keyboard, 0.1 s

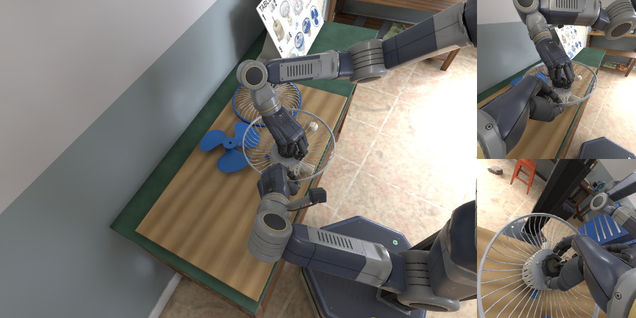R 81 633 449, 0 100 -1, 72 0 -70, 57, tips 15 11 124, 24 82 126, 6 83 126, -10 40 66, -21 39 60. L 81 608 324, 50 80 34, 36 17 -92, 0, tips 18 -40 124, 19 -52 125, 7 -45 63, -10 -43 56, -22 -41 51. Base. Camera 757, -8 83 55, 100 10 0

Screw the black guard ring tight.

R> a1 s1 e1 x9 thumb 0 2 0 index 0 -1 0 middle 0 -2 0
